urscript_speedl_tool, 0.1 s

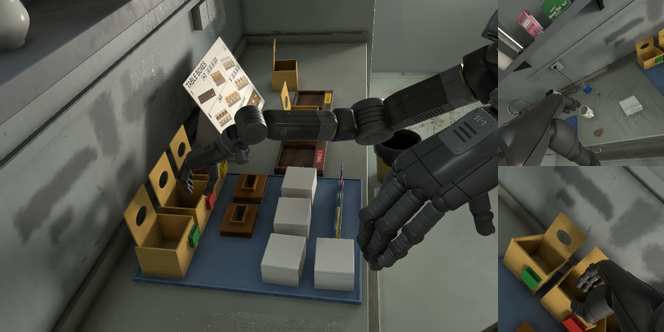R -191 672 914, -25 97 2, -97 -25 -3, 24, tips 15 27 124, 21 66 125, 4 66 125, -13 67 122, -28 69 110. L 147 320 336, 0 100 0, 99 0 10, 96, tips 15 12 123, 21 -106 124, 4 -106 125, -13 -107 122, -28 -104 102. Base. Camera 793, -5 56 83, 100 9 0

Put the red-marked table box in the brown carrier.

speedl(in_tool([-0.007, -0.011, 0.000, 0.00, 0.00, 0.00]), a=5) # right
rq_move(190) # right
set_thumb([0.000, 0.000, 0.000]) # right
set_index([0.000, 0.000, 0.000]) # right
set_middle([0.000, 0.000, 0.000]) # right
set_ring([0.000, 0.000, 0.000]) # right
set_little([0.000, 0.000, 0.000]) # right
speedl(in_tool([0.000, 0.000, 0.000, 0.00, 0.00, 0.00]), a=5) # left
rq_move(0) # left
set_thumb([0.000, 0.000, 0.000]) # left
set_index([0.000, 0.000, 0.000]) # left
set_middle([0.000, 0.000, 0.000]) # left
set_ring([0.000, 0.000, 0.000]) # left
set_little([0.000, 0.000, 0.000]) # left
set_base([0.000, 0.000, 0.00])
